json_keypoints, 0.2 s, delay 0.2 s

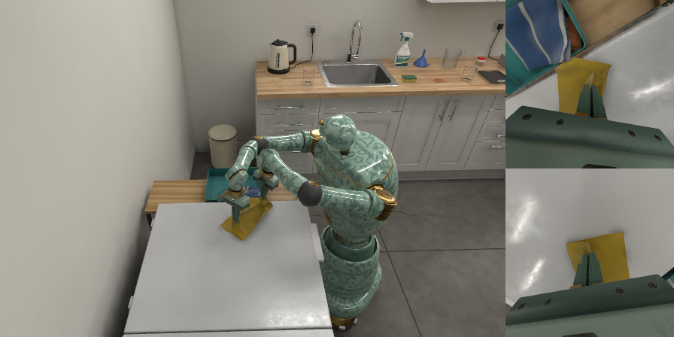R 634 -21 137, 12 14 -98, 48 -87 -7, 2. L 468 -109 136, 12 -2 -99, -45 89 -7, 2. Base. Camera 953 1004 1238, -29 -73 -61, -93 37 -1
{"right": {"points": [619.7, -37.9, 254.7, 628.4, -11.7, 137.4, 638.9, -30.8, 136.0]}, "left": {"points": [453.4, -107.1, 255.2, 463.3, -99.2, 135.3, 473.3, -118.7, 136.9]}, "base": [0.0, 0.0, 0.000]}

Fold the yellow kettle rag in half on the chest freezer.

{"right": {"points": [636.3, -66.7, 233.9, 641.1, -33.3, 118.3, 650.9, -50.5, 115.4]}, "left": {"points": [464.3, -127.9, 235.1, 474.3, -119.4, 115.3, 484.6, -139.6, 116.8]}, "base": [0.0, -0.2, 0.000]}
